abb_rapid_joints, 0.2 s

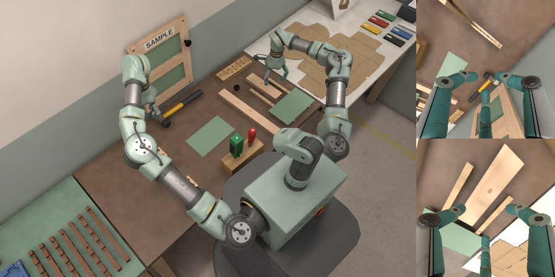R joints 106 58 -114 73 -110 100 -119, 530 -485 81, -1 0 -100, 18 -98 0, 81, tips 0 -49 147, 42 25 147, -42 24 147. L joints 116 19 -99 57 -116 129 63, 595 155 283, 0 0 -100, 34 94 0, 35, tips 0 28 145, 21 -12 145, -21 -12 145. Torso joints 276. Base. Camera -126 426 1233, 43 -32 -84, -64 -77 -3
T_ROB_R: MoveAbsJ [106.1,58.4,-113.7,73.3,-110.3,100.4,-118.9], vmax, fine, tool0;
T_ROB_R: g_MoveTo 81.2;
T_ROB_R: Set_thumb [0.0,-48.8,147.0];
T_ROB_R: Set_index [42.1,24.5,146.8];
T_ROB_R: Set_middle [-41.9,24.1,146.6];
T_ROB_L: MoveAbsJ [115.6,18.5,-98.7,57.3,-115.7,128.7,63.1], vmax, fine, tool0;
T_ROB_L: g_MoveTo 35.2;
T_ROB_L: Set_thumb [0.0,27.8,145.1];
T_ROB_L: Set_index [21.4,-12.4,144.7];
T_ROB_L: Set_middle [-21.0,-12.2,144.6];
Set_torso [276.1];
Set_base [0.0,0.0,0.0];

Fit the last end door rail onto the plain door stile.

T_ROB_R: MoveAbsJ [103.1,54.3,-111.9,68.5,-108.9,99.0,-112.7], vmax, fine, tool0;
T_ROB_R: Set_thumb [0.0,-48.6,146.9];
T_ROB_R: Set_index [42.3,24.7,146.5];
T_ROB_R: Set_middle [-42.1,24.3,146.3];
T_ROB_L: MoveAbsJ [115.7,18.5,-98.6,57.5,-115.7,128.7,63.2], vmax, fine, tool0;
T_ROB_L: g_MoveTo 33.1;
T_ROB_L: Set_thumb [0.0,27.6,145.8];
T_ROB_L: Set_index [22.1,-12.9,145.4];
T_ROB_L: Set_middle [-22.2,-13.0,145.3];
Set_base [0.0,-0.1,0.0];
